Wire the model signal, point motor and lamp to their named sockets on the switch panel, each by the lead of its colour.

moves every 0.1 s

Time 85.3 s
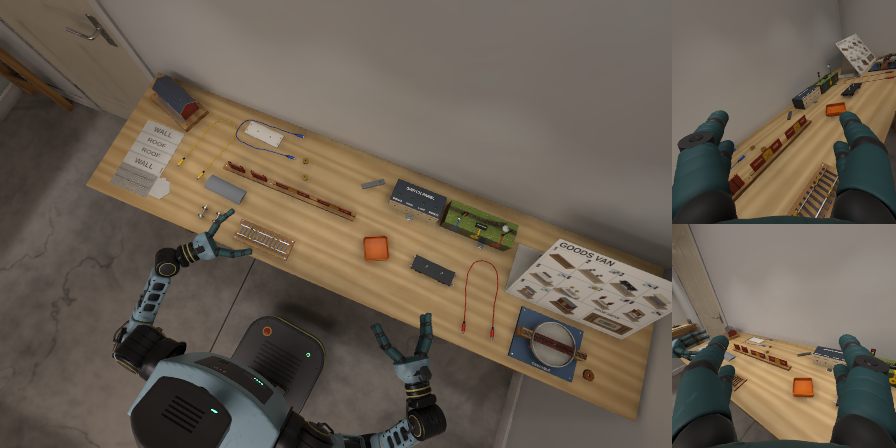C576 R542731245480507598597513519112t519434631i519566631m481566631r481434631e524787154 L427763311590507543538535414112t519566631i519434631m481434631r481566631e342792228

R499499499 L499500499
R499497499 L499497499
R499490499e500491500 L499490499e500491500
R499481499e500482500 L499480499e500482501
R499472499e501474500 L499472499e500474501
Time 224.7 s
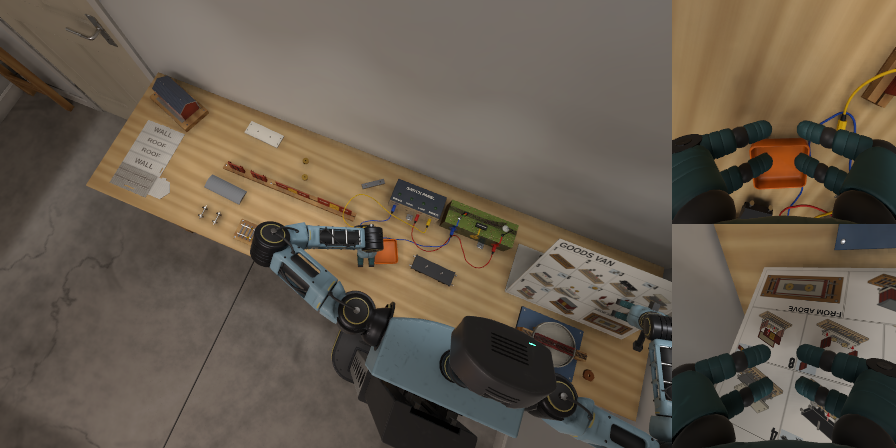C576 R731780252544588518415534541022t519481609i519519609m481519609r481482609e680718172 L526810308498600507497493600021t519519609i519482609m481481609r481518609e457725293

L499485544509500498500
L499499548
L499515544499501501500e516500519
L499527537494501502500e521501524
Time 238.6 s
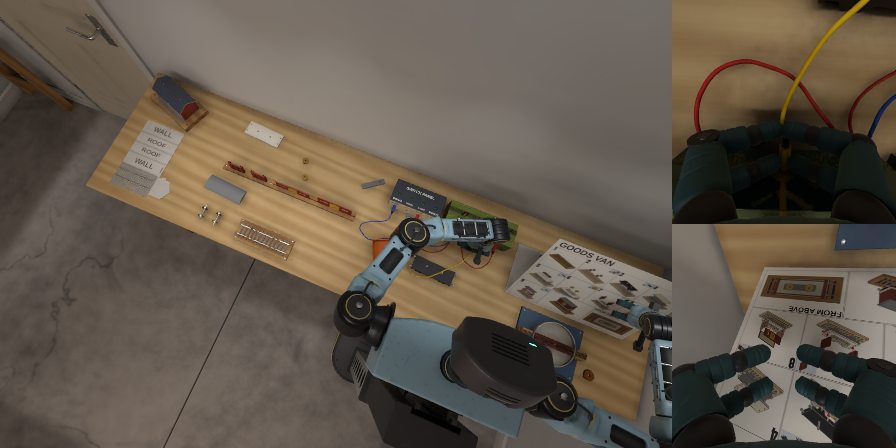C576 R731780252544588518415534541022t519481609i519519609m481519609r481482609e680719171 L624819312500600499407500536000t519505609i519493610m481490608r481511608e551743302

hold
hold
Lt500500499i500502497m500501499r500498499
Lt500506500i500496499m500497501r500502500
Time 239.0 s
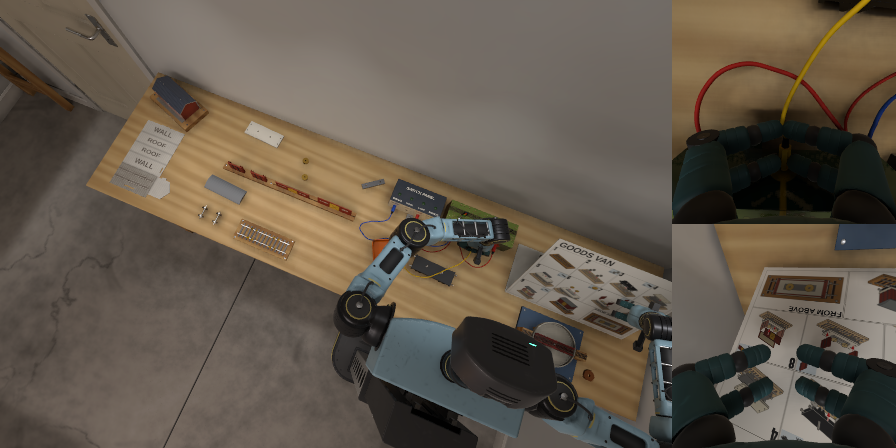C576 R731780252544588518415534541022t519481609i519519609m481519609r481482609e680719171 L624819312500600499407500536000t519506609i519492610m481490608r481511608e551743302

Lt500510500i500492499m500495501r500505501
Lt500510501i500492500m500494502r500505501
L498499500i500492500m500495501r500504501
L498499500t500502500i500494500m500497501
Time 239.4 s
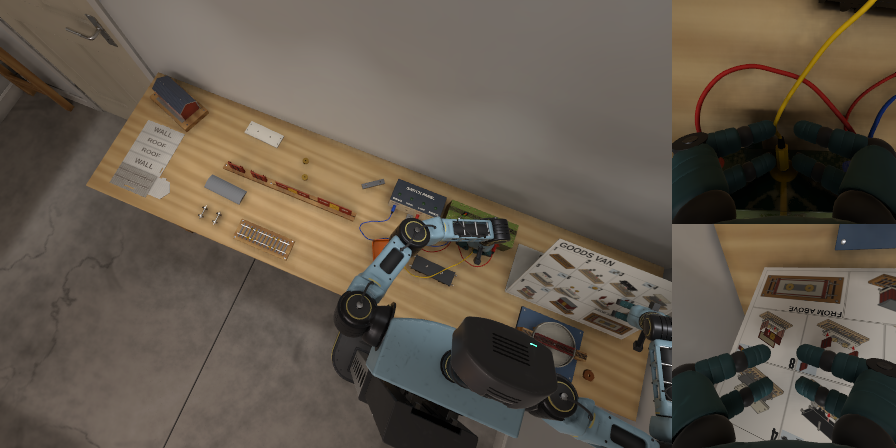C576 R731780252544588518415534541022t519481609i519519609m481519609r481482609e680719171 L624820312500600499407500536016t519516609i519485609m481484609r481516609e551743302

Lm500499500
hold
L498501500500501500500
L497503500
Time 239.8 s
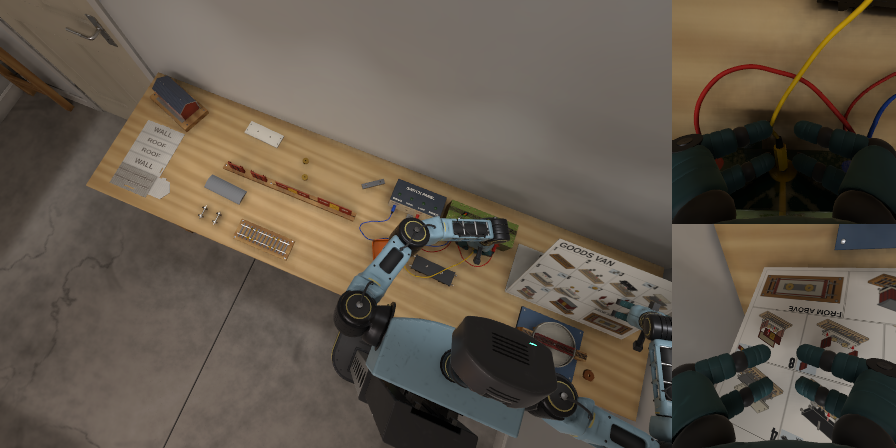C576 R731780252544588518415534541022t519481609i519519609m481519609r481482609e680719171 L624820312500600499407500536018t519516609i519482609m481483609r481516609e551743302

L496504499500502501500
L496504498500502501500
Li500500501
L497501498m500501500
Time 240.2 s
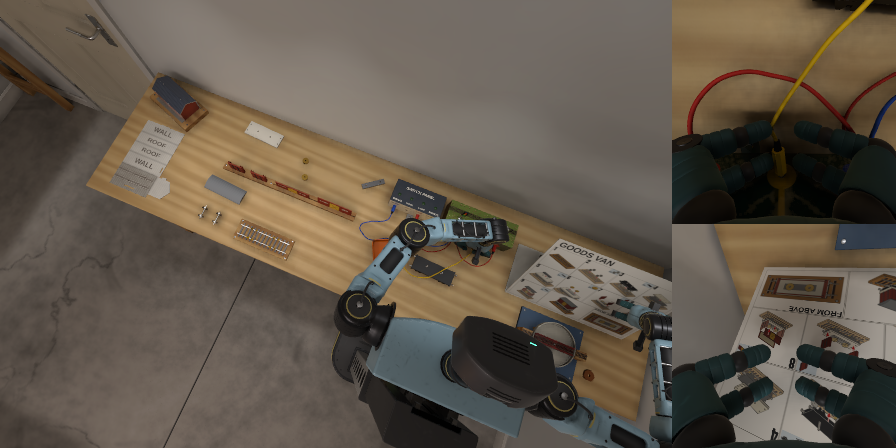C576 R731780252544588518415534541022t519481609i519519609m481519609r481482609e680719171 L623821312499600499408499538017t519516609i519482609m481483609r481516609e551744302

hold
Li500500501
hold
Li500500501
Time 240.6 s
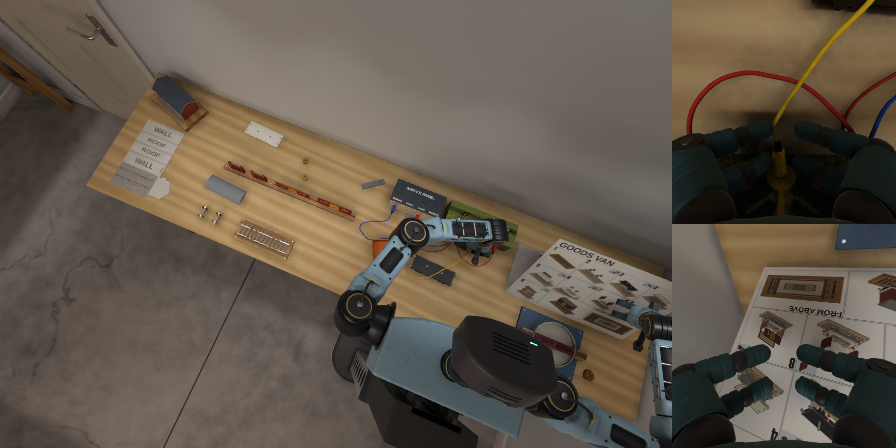C576 R731780252544588518415534541022t519481609i519519609m481519609r481482609e680719171 L623821312499600499408499538016t519516609i519484609m481483609r481516609e551744302

Lm500502499
L498500498
L498501497500501499500
L498501496t500495500i500505500m500501500r500495500
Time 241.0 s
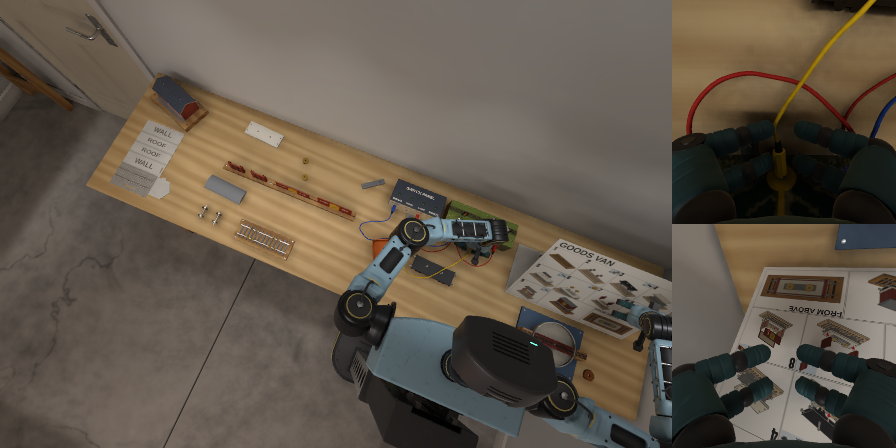C576 R731780252544588518415534541022t519481609i519519609m481519609r481482609e680719171 L623821312499600499408500539016t519516609i519484609m481483609r481516609e550744302

L498501496
Lt500495500i500505500r500495500
Lt500495500i500505500m500499500r500495500
Lt500495500i500505500r500499500
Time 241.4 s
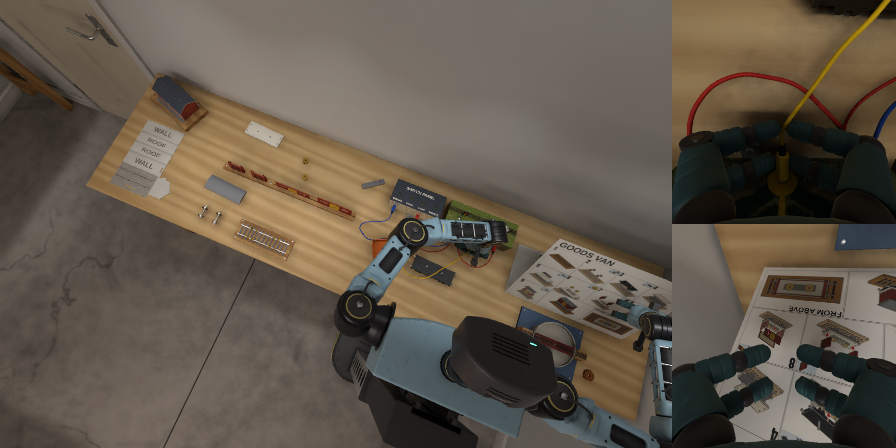C576 R731780252544588518415534541022t519481609i519519609m481519609r481482609e680719171 L623822311499600499408500539005t519510609i519489609m481484609r481512610e550744303

Lt500495500i500505500
Lt500495500i500506499r500501499
Lt500494499i500501499
Lt500497497i500506496m500505498r500494497
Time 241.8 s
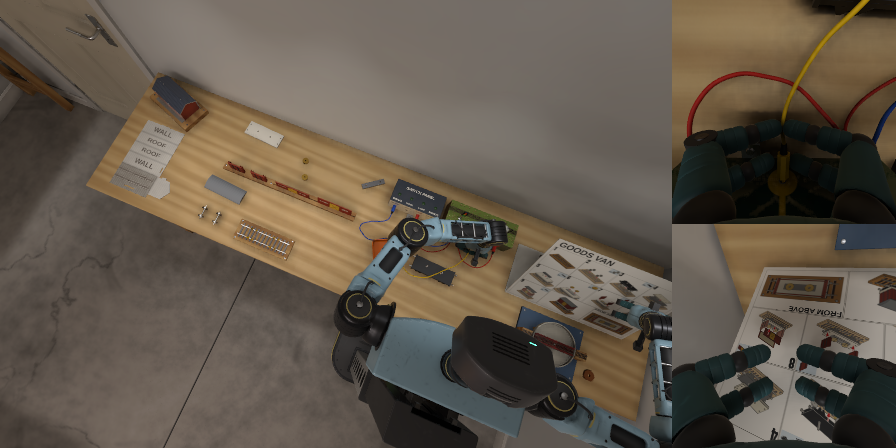C576 R731780252544588518415534541022t519481609i519519609m481519609r481482609e680719171 L623822311500600499408500539000t519506611i519490611m481483609r481513610e550744303

Lt500491491i500515487m500515490r500484489
Lt500486485i500523477m500522481r500478479
Lt500485484i500524474m500521480r500477477
Lt500486487i500521478
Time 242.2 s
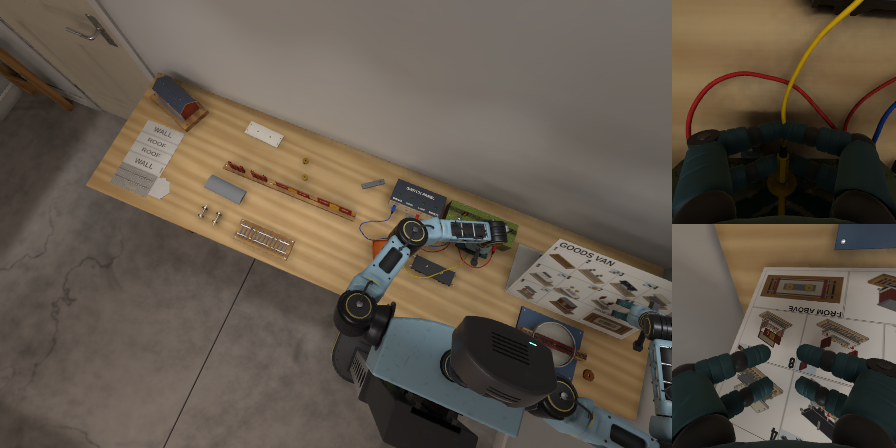C576 R731780252544588518415534541022t519481609i519519609m481519609r481482609e680719171 L623822311500600499408500539000t519504607i519494608m481488607r481509608e550744303

Lt500487488m500519482
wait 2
L499498500
L499496500501499499500
L500496501
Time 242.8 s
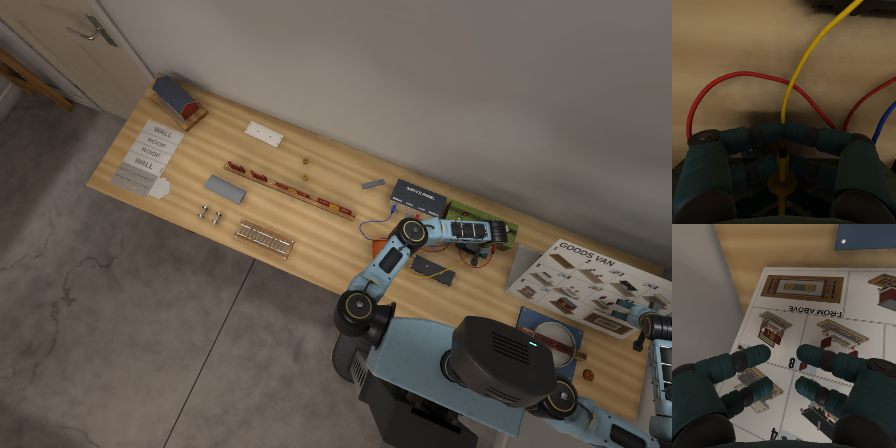C576 R731780252544588518415534541022t519481609i519519609m481519609r481482609e680719171 L623822311500600499408500539000t519504607i519494607m481488607r481509608e550744303

L501496503
L502497505
L502497507
L503498509
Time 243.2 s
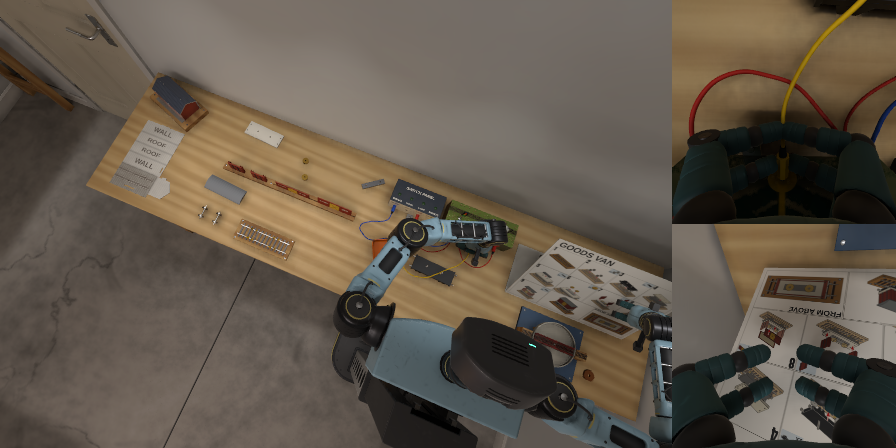C576 R731780252544588519415534541022t519481609i519519609m481519609r481482609e680719171 L623821311500600499408500538000t519504607i519494607m481488607r481509609e550744302

L503498510
L504498512
L504498513
L504498512r500478476
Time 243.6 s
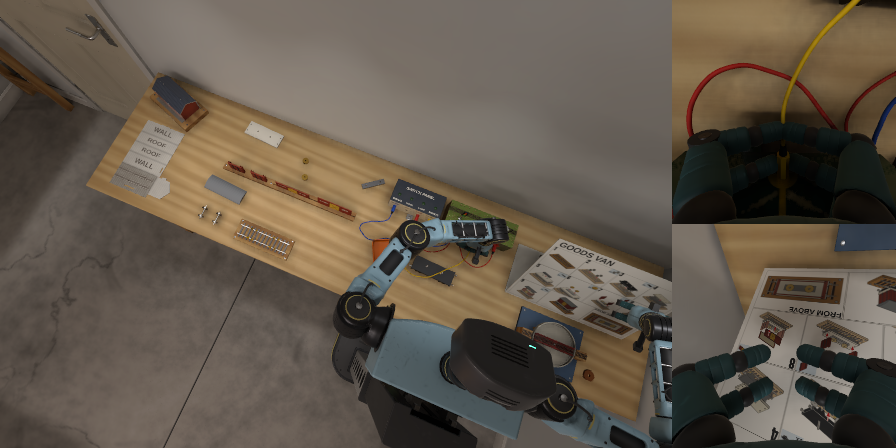C576 R731780252544588519415534541022t519481609i519519609m481519609r481482609e680719172 L624821312500600499408501538000t519504607i519494607m481489607r481510609e552744301

L504497514
L505498516
hold
hold
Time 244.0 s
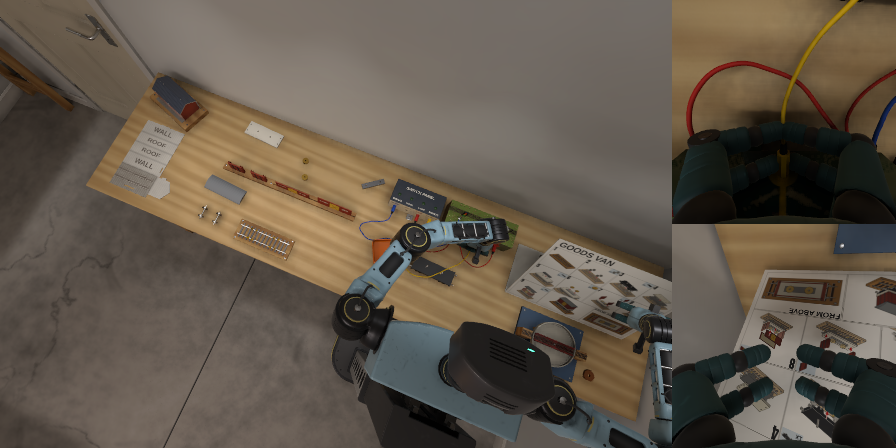C576 R730779251544588519415534541022t519481609i519519609m481519609r481482609e680719172 L624821313500600500408501538000t519504607i519494607m481489607r481510610e553744300

L503498512
L502498509
L501498507
L500498505
